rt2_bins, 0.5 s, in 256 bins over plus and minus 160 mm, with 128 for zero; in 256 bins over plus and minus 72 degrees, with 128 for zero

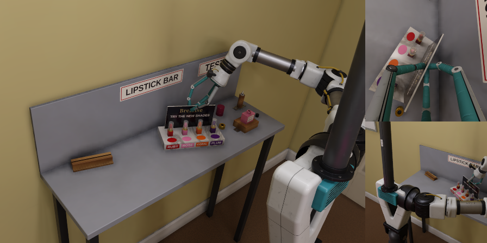R 628 -212 122, 29 44 -85, 89 -45 6, 0, tips 0 -8 199, 4 4 199, -4 3 199. Base. Camera -152 680 858, 56 -61 -56, -68 -73 11

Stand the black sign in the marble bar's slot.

0 129 129 124 126 127 128 240 128 128 128 128 128 128 128 128 128 128 128 128
